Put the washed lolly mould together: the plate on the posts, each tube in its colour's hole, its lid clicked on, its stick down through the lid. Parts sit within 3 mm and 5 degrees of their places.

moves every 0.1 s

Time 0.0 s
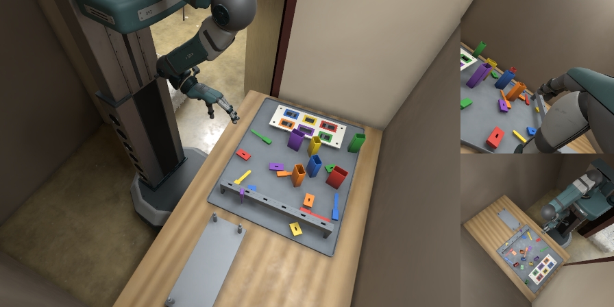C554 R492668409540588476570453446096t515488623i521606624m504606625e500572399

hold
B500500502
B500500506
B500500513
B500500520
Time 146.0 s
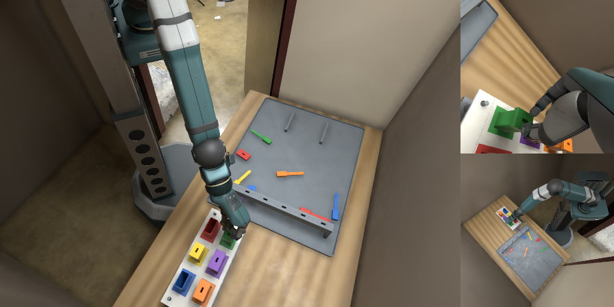C554 R497676314481597483566499425005t515532624i516560626m506544574e463558396

R499502498511519489500t500504500i501495500
R500506499t500504500
R500508500500501499500t500504499i500495499
R499509501t501514495i502485494m500500498
Rt502522491i504477490m500500497
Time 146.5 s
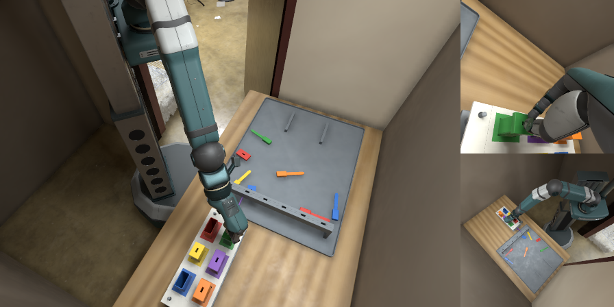C554 R497677313487599490556499417000t515541623i517552624m506544573e463559395

Rt502517493i504481491
R498502503t502516493i503483492m500500497
R498499503t502515494m500500497
R499498502t502514494i503484493m500500497
Rt500495502i498505502m501500500
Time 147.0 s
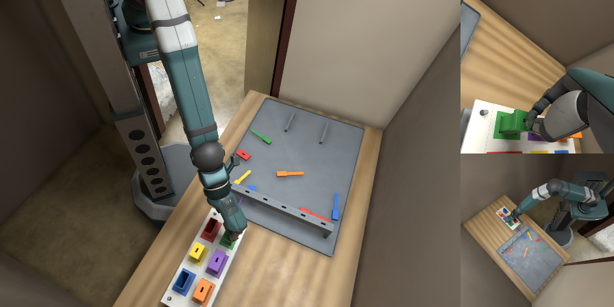C554 R497677314487599491556500417000t515542622i518551624m506544568e462559395

Rt500496502i499505502m500500506
Ri499504501m500500502
Rm500500504
R500499500
R500498499
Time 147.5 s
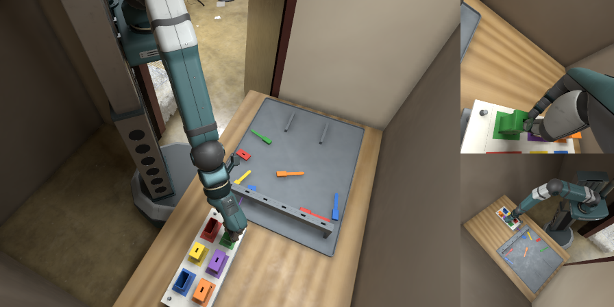C554 R497676314487599491557500418000t515538624i516556625m506543574e462558395

hold
hold
hold
R501495512502502498500t500491500i499508500
R503492527503505496500t500480500i499520500
R505496545505510491500t500476500i499523500
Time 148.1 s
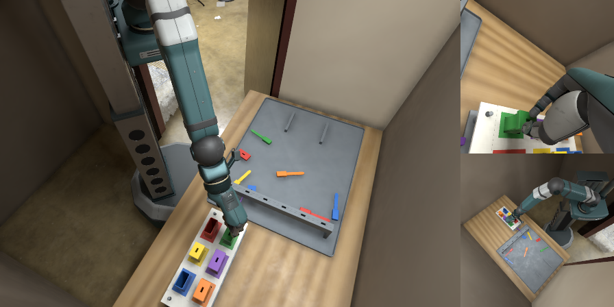C554 R498674319489599493554500416008t515530624i516563626m506544574e463554397

R507503560508515487500t500483500
R507510567509519483500
R506514569508522480500
R506517571507522478500i500501500
R507518572506520476500
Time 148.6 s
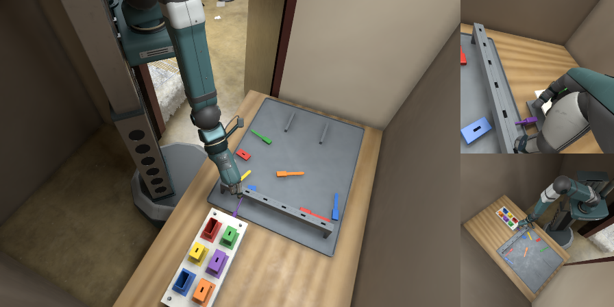C554 R502679353521598504522499403034t515513624i515580625m506544574e467546404

R508521574505517476500
R508523574504512476500
R508524572503507479500
R508524567502502481500
R507522553501499486500
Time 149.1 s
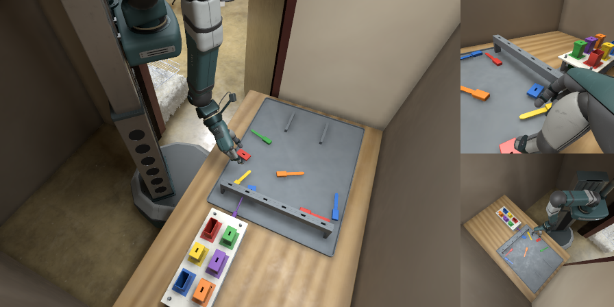C554 R507690390558582502503500400034t515513624i515580626m506544574e483562406

R506518538500497491500
R504511520
hold
R502501502
hold
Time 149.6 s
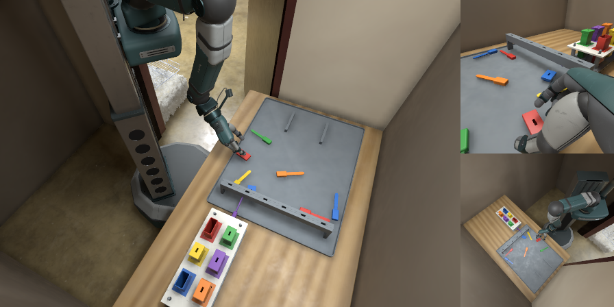C554 R509694400564577503505500400034t515513624i515580626m506544574e490572407

R501501499
R501506492500501500500
R501512487500502500500
R501517489501502500500
R500519494t500506500i500494500
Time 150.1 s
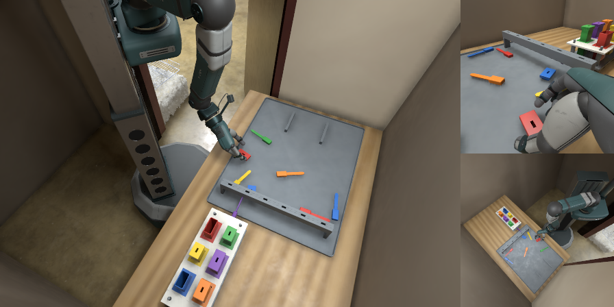C554 R510699396564577502503500400034t515513624i515580626m506544574e489576406

R499513498t500502500i500498500
Rt500503500i500497500m500500498
Rt500504500i500495500m499500500
Rm500500501
R500500500500500500500t500504500i500494500m500500501
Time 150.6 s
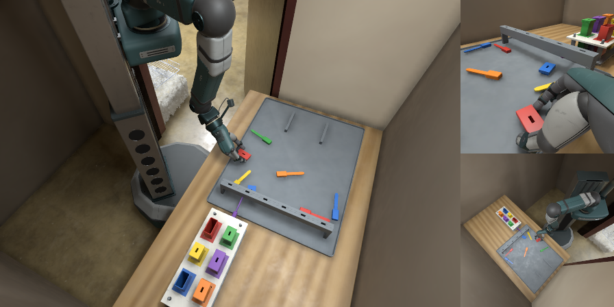C554 R509702396564577502503500400025t515519625i515574626m506543574e489579405

Rt500504500i500495500
Rt500504500
Rt500502499i500497499
Rt500503499i500496499m500500498
R500500500500499501500m500500497
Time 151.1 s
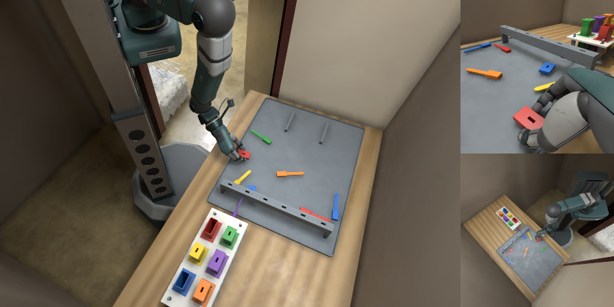C554 R510702395564577502503500400018t515523624i515568625m506544574e489579405

R501499499499496506500i500498500
R502498499499492512500i500498500m500500498
R504498499497485519500
R505498499495479523500
R505498500493475525500
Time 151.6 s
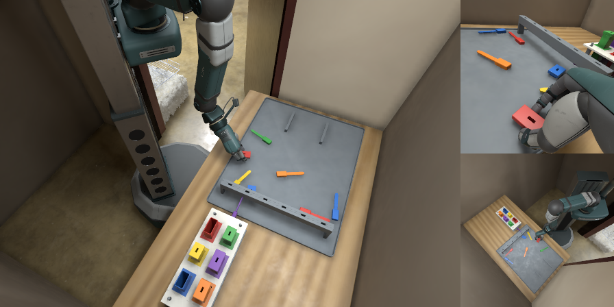C554 R510702395542590509523499403016t515524624i515567625m506544571e488570407

R505498500492473524500t500502500
R505498501490471521500
R505498502488470519500
R504499503486469517500
R503500503485469515500t500501500
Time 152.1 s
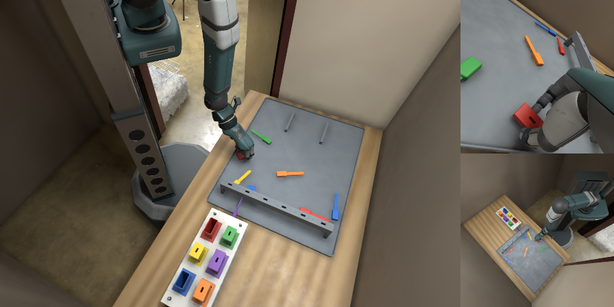C554 R510702395502600501569500428016t515524624i515567625m506544570e489561411

R503500504483469513500
R502500505481470511500m500500501
R501501506479470510500
R500502506477471508500t500500501
R499503505475473506500m500500501
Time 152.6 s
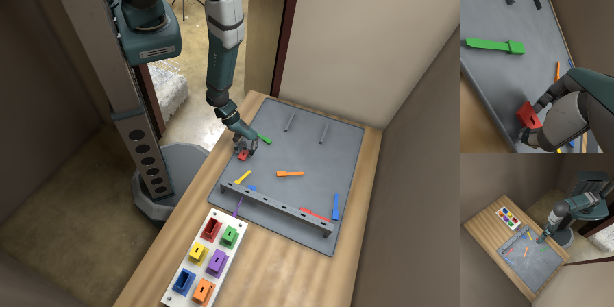C554 R511702396491592462597500475016t515524624i515567625m506543571e493564414

R498503505473475504500
R497504505471478501500t500501499
R497504505471481499500t500502499i500498500m500500501
R498503504475486498500
R499502502482492498500t500501500i500499500
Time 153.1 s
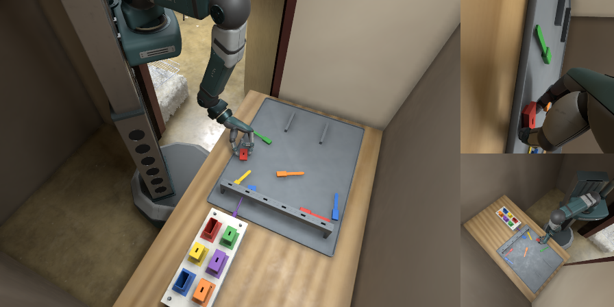C554 R511702397509563423599501512015t515525624i515566625m507543572e498581415

R499501500495498499500t500500501
R500499499506503500500t500499500i500501500m500500499
R502498497516508501500t500497500i500503500
R502498497522512502500
R502497497524515501500t500499500
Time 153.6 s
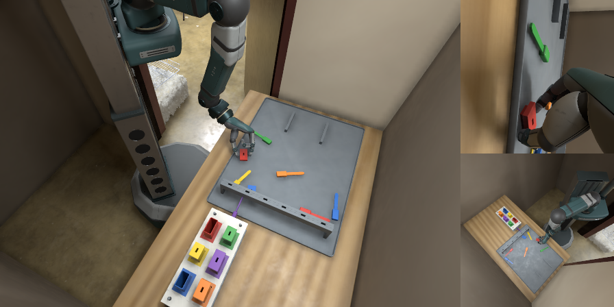C554 R511702397504573431600500505019t515522625i515568625m507543572e497576414

R502496497523516500500t500506500i500495500m500500503
R502497497518514500500i500495500
R501498498512510500500t500506500i500495500
R500499499506506499500t500502499i500498499
Rt500503499i500497499m500500498
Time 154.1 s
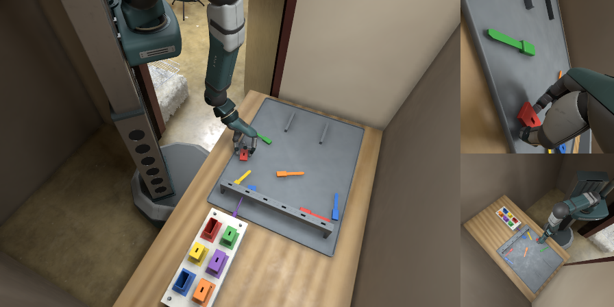C554 R511702396493589455599500484014t515526625i515566626m507543574e494566415

hold
Rm500500497
R500500501499499501500
R500501502494494501500
R499502502486488501500
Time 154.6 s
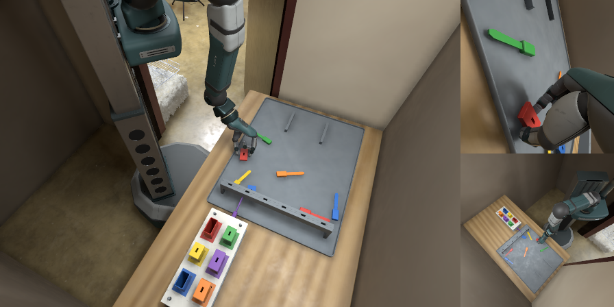C554 R511702396493587452599500487014t515526624i515566625m507543571e494567415

R498504503476482500500
R497505505470480499500
R497504505471484498500
R497502502478489498500
R497491496488496499500
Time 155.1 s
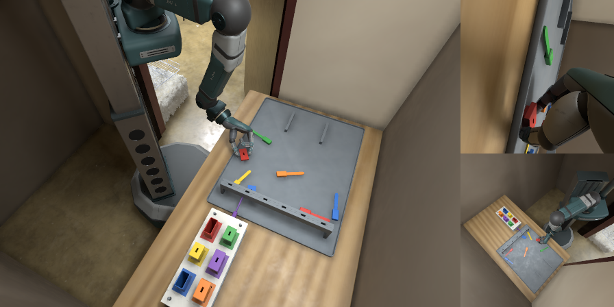C554 R510702397512558420599500515014t515526624i515566625m507543571e499585414

R496478487496502499500
R492467470501508500500
R487464454504513500500
R483465442505516500500
R480469435506517500500
